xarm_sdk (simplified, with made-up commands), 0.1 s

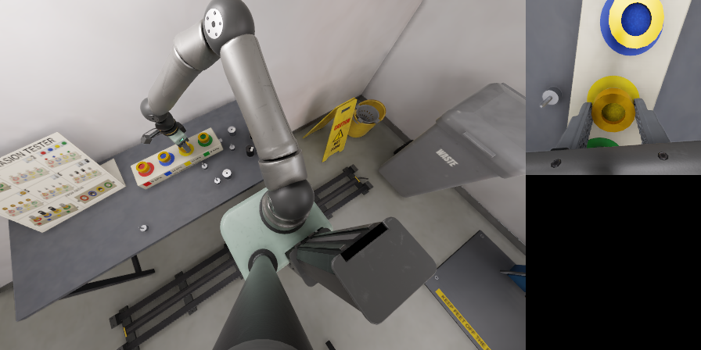R 506 200 86, 0 0 -100, 96 29 0, 47. Base. Camera -20 120 755, 31 -20 -93, -53 -85 0
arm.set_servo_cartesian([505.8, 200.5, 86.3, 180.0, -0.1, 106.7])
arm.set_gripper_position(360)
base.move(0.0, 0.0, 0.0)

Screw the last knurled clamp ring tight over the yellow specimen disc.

arm.set_servo_cartesian([505.5, 200.2, 86.5, 180.0, -0.1, 94.2])
arm.set_gripper_position(270)
base.move(0.0, 0.1, 0.0)
